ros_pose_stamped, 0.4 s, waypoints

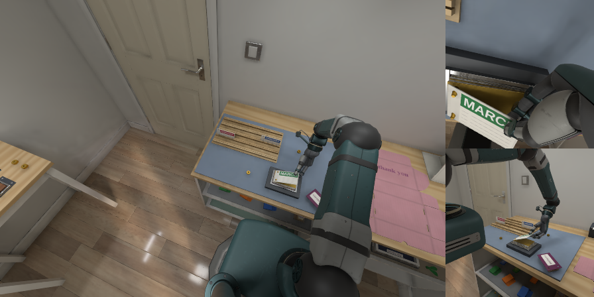R 477 42 95, -93 26 -25, 14 -37 -92, 0, tips 16 41 124, 21 53 125, 4 52 125. Base. Head 26 57. Camera 3 204 875, 48 24 -84, 44 -90 0
pose: {position: {x: 0.4773, y: 0.0417, z: 0.0952}, orientation: {x: -0.697, y: -0.371, z: 0.447, w: 0.420}}
gripper: {position: 0.0000}
thumb: {thumb_x: 0.0155, thumb_y: 0.0415, thumb_z: 0.1242}
index: {index_x: 0.0211, index_y: 0.0531, index_z: 0.1250}
middle: {middle_x: 0.0040, middle_y: 0.0523, middle_z: 0.1251}
base: {forward: 0.0000, left: 0.0000, turn_left: 0.000}
head: {pan: 0.456, tilt: 1.001}

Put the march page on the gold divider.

pose: {position: {x: 0.4773, y: 0.0418, z: 0.0968}, orientation: {x: -0.709, y: -0.383, z: 0.426, w: 0.411}}
thumb: {thumb_x: 0.0150, thumb_y: 0.0454, thumb_z: 0.1226}
index: {index_x: 0.0206, index_y: 0.0501, index_z: 0.1240}
middle: {middle_x: 0.0040, middle_y: 0.0503, middle_z: 0.1241}
base: {forward: 0.0001, left: 0.0000, turn_left: 0.000}
head: {pan: 0.454, tilt: 1.000}
